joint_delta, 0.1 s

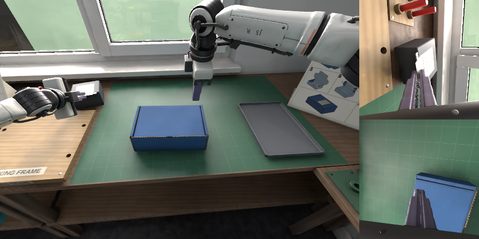R joints 103 18 -97 69 -89 83 -36, 610 -102 902, 24 -1 -97, -97 4 -24, 0. L joints 74 53 -84 83 -148 38 157, 732 356 846, 86 4 -51, 51 13 85, 5. Torso joints 256. Base. Head -5 43. Camera 152 -7 1229, 72 -6 -69, -8 -100 0

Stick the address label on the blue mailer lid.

R499499500497500500499504 L501499498498506501496497 B500500500
